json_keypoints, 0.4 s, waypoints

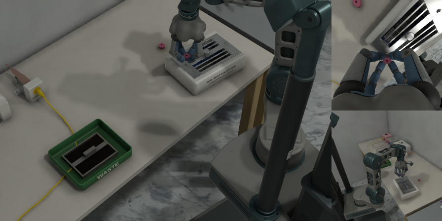R 448 58 111, 0 0 -100, -100 -8 0, 18, tips 0 -18 157, 19 0 157, 0 19 157, -18 0 157. Camera -535 851 1290, 53 -39 -75, -58 -81 1
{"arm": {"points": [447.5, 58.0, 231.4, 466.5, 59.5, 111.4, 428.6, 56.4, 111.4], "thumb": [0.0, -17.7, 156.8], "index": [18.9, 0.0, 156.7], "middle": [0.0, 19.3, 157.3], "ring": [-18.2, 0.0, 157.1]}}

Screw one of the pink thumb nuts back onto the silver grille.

{"arm": {"points": [447.9, 58.8, 227.3, 459.7, 59.7, 107.3, 436.4, 57.8, 107.3], "thumb": [0.0, -8.8, 152.4], "index": [5.1, 0.0, 149.5], "middle": [0.0, 3.6, 149.8], "ring": [-3.3, 0.0, 149.9]}}
